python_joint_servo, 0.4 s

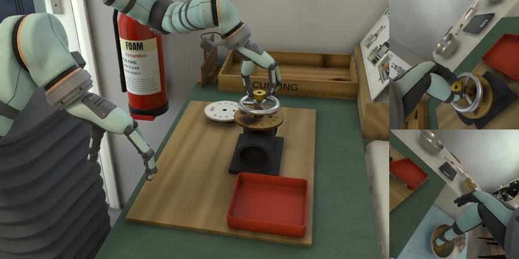R joints 31 32 -20 131 76 -139 97, 428 -178 236, 0 0 -100, 100 0 0, 81, tips 13 -10 103, 18 89 104, 3 90 105. L joints 36 40 -27 106 59 -103 78, 528 221 177, 0 -1 -100, -100 -9 1, 21, tips 12 -22 105, 18 -56 106, 4 -56 106. Torso joints 313. Base. Camera 742 -618 599, -35 79 -51, 92 38 -5
right.servo_j([0.535, 0.561, -0.355, 2.284, 1.327, -2.423, 1.686])
right.gripper.move(0.081)
right.move_thumb(0.013, -0.010, 0.103)
right.move_index(0.018, 0.089, 0.104)
right.move_middle(0.003, 0.090, 0.105)
left.servo_j([0.634, 0.698, -0.480, 1.841, 1.024, -1.791, 1.363])
left.gripper.move(0.021)
left.move_thumb(0.012, -0.022, 0.105)
left.move_index(0.018, -0.056, 0.106)
left.move_middle(0.004, -0.056, 0.106)
torso.move(0.313)
base.move(0.000, 0.000, 0.000)

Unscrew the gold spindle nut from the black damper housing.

right.servo_j([0.537, 0.561, -0.354, 2.287, 1.332, -2.428, 1.691])
left.servo_j([0.683, 0.291, -0.326, 1.667, 0.901, -2.594, 2.267])
left.gripper.move(0.006)
left.move_thumb(0.014, -0.034, 0.102)
left.move_index(0.017, -0.047, 0.103)
left.move_middle(0.004, -0.050, 0.104)
